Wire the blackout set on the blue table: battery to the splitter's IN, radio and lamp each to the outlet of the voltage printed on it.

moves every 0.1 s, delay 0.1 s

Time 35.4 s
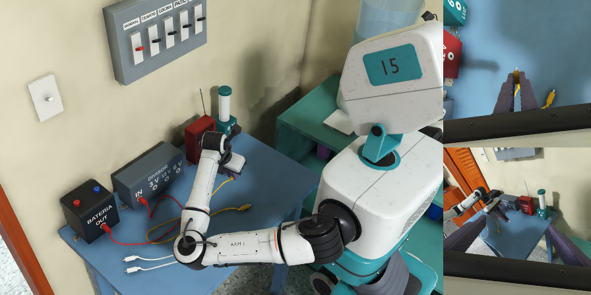C542 R611680542408539491508539592128e700721531 L510761505518589542592500460011e485729409

L491498520500471500500
L491500520500471500500
L491501520500470500500
L491502519500470500500
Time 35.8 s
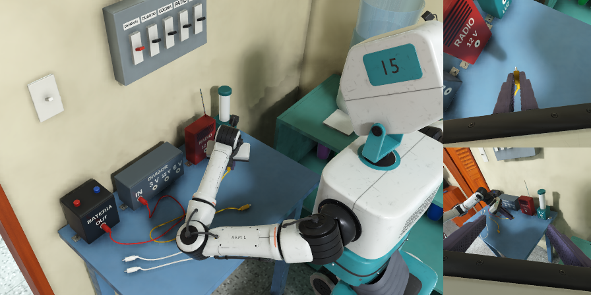C542 R611680542408539491508539592128e700721531 L506760514499589546600500504011e487729419

L491503519500471501500
L490505519500471501500
L489506519501472500500
L489507519501473500500
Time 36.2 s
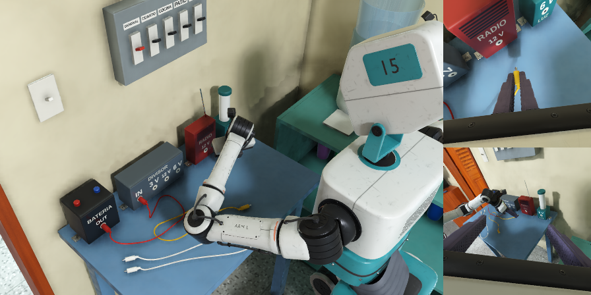C542 R611680542408539491508539592128e700721531 L502762523479589540588500547011e492729432

L489507517500475500500
L489507516500480501500e511491523
L487507515500489501500e504486514
L487507513501496500500
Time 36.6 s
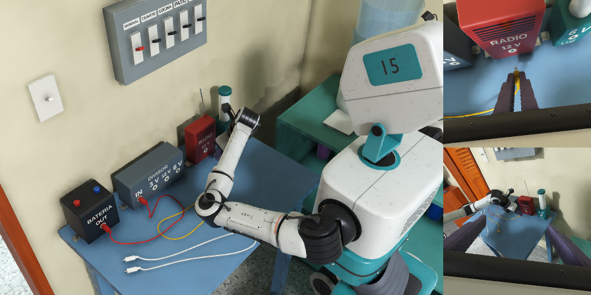C542 R611680542408539491508539592128e700721531 L497765531466589530567501574011e497725442

L493504508
hold
L500500500
hold
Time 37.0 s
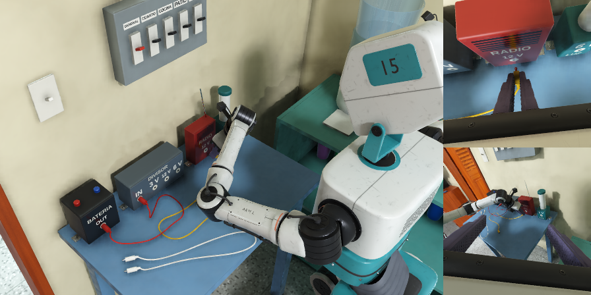C542 R611680542408539491508539592128e700721531 L494767533466589531566500575011e497725442

hold
hold
L495500503499499500500
L491500506
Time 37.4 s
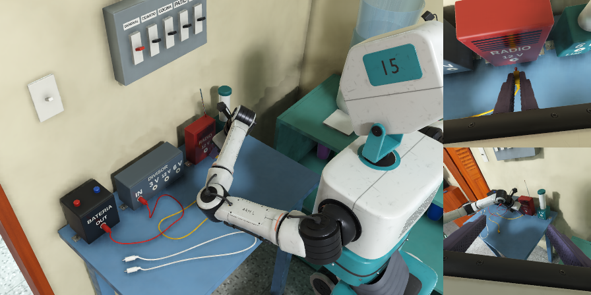C542 R611680542408539491508539592128e700721531 L493767534466589530566500575011e498725443

L492499506
L494499505
L495500505
L495500505501500501500
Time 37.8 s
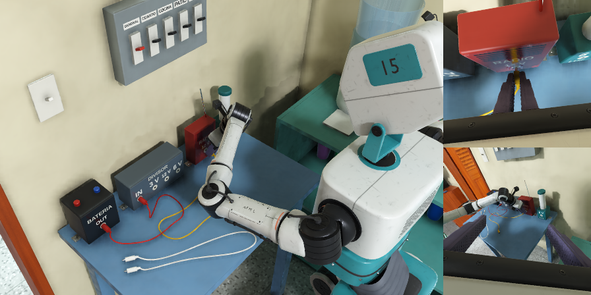C542 R611680542408539491508539592128e700721531 L491767536466589529566500576011e498723445

L493501506501500502500
L491501507
L491501508502500502500
L490501508
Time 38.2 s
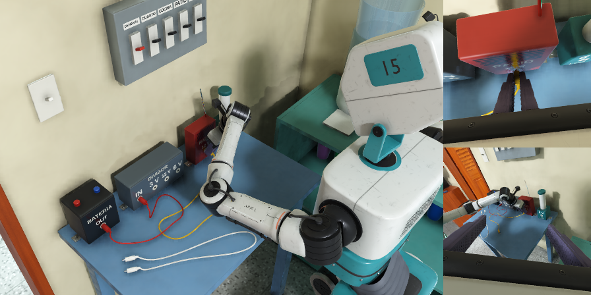C542 R611680541408539491508539592128e700721531 L489767537465589529565501576011e499723446

hold
hold
L496500503502500501500
L499500501501500500500
L500500500
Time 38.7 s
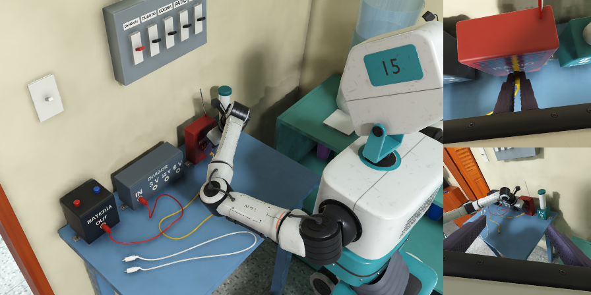C542 R611680542408539491508539592128e700721531 L489767537465589530566501576011e499723445

L501500499500500499500
hold
hold
L501500499499500500516
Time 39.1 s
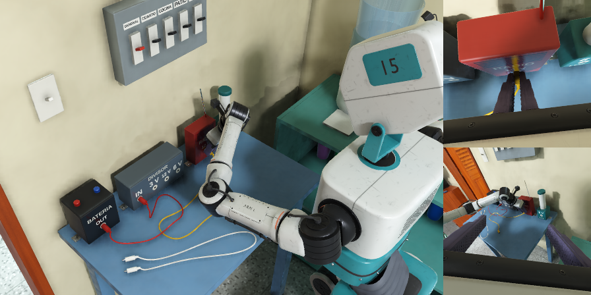C542 R611680542408539491508539592128e700721531 L489767537466589530565500576011e499723445

hold
hold
hold
hold
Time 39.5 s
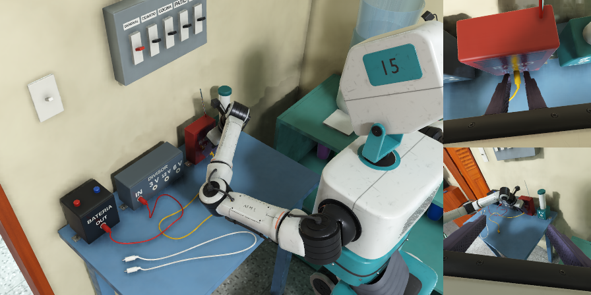C542 R611680542408539491508539592128e700721531 L489767537465589529565501576027e499723445

hold
L505488493
L510477485500503500500
L512477479500512500500
L513483476500522500500
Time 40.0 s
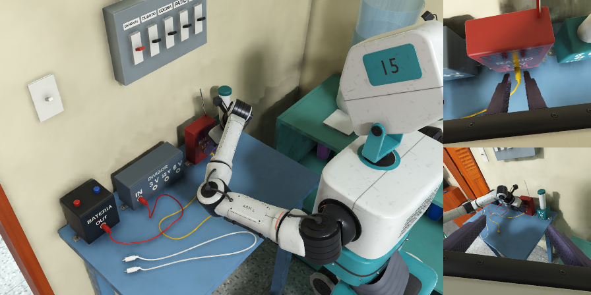C542 R611680542408539491508539592128e700721531 L492760533467589531569501572027e495721441

L512488474499527499500
L512492473499529499500
L512494474499529499500
L511496474499530499500
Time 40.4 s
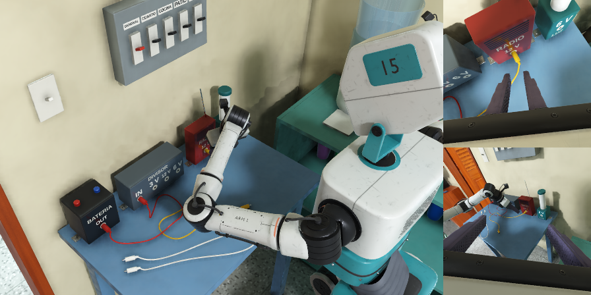C542 R611680542408539491508539592128e700721531 L498755521482589541592501539027e487722425

L511498474499530499500
L510499474499530499500
L510500474499530500500
L511501474500530500500
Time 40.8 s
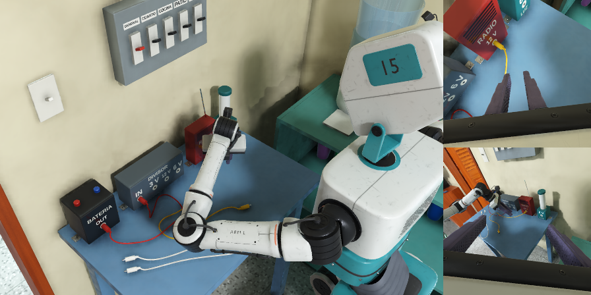C542 R611680542408539491508539592128e700721531 L502754510502590544600501494027e483722411

L511502474500530499500
L510503473499529499500
L509504472499529500500
L510505471499530500503
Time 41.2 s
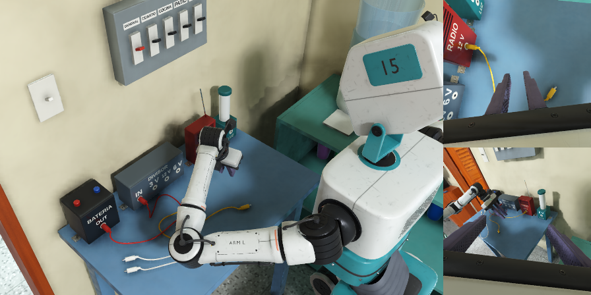C542 R611680542408539491508539592128e700721531 L507755498522590539587501450027e482723402

L511508469499529499500
L511510469499528499500
L511512472499525500500
L511515477500520500503
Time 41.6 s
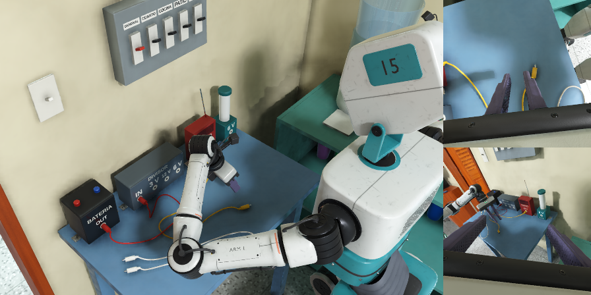C542 R611680542408539491508539592128e700721531 L512759484536590525558500418029e483724396

L511518485500511500500
L509518492
L505511497
hold
